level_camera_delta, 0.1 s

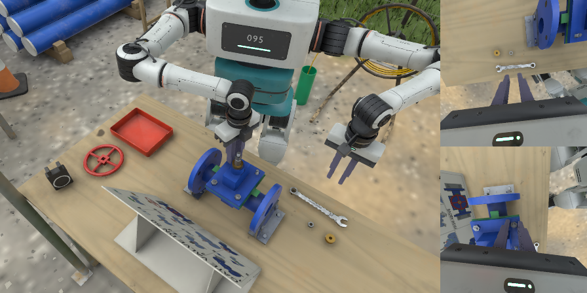R 66 796 600, 0 100 0, 76 0 65, 23. L 351 749 503, 0 100 0, -81 0 58, 23. Base. Camera 962, 2 78 63, 100 -3 0

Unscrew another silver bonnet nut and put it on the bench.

R500495502500515500500 L500500500 B500500500
